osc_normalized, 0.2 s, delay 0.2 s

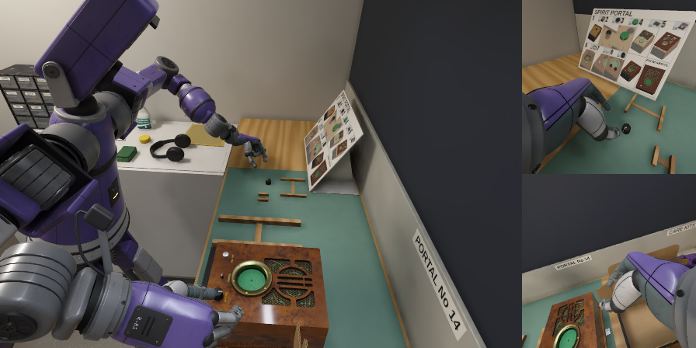R 420 -390 1254, 35 62 -71, 87 -50 -1, 17, tips 15 24 125, 15 69 126, 6 44 74, -10 40 66. L 421 380 980, 45 -38 -81, -64 -77 1, 25, tips 15 -19 125, 15 -75 126, 6 -43 74, -10 -40 66. Base. Camera 483 -619 1641, -5 81 -58, 100 7 2

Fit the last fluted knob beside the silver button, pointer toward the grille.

[0.000, 0.000, 0.000, 0.000, 0.000, 0.000, 0.64, 0.000, 0.000, 0.000, 0.000, 0.000, 0.000, 0.000, 0.000, 0.000, 0.000, 0.000, 0.000, 0.039, -0.043, -0.064, 0.033, 0.038, 0.070, 0.48, 0.000, 0.000, 0.000, 0.000, 0.000, 0.000, 0.000, 0.000, 0.000, 0.000, 0.000, 0.000, 0.000, 0.000, 0.000]
